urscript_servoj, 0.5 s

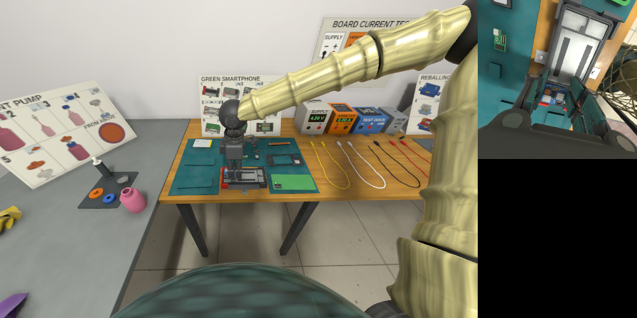R joints 130 27 57 124 -64 -63 -8, 555 -11 870, 0 0 -100, -100 3 0, 42. Torso joints 467. Head -3 43. Camera 133 -5 1321, 73 -4 -68, -5 -100 0
servoj([2.2719, 0.4770, 0.9992, 2.1632, -1.1225, -1.0946, -0.1443])
rq_move(159)
set_torso([0.467])
set_head([-0.0518, 0.7502])

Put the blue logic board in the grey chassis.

servoj([2.2725, 0.4775, 0.9987, 2.1652, -1.1230, -1.0938, -0.1431])
rq_move(125)
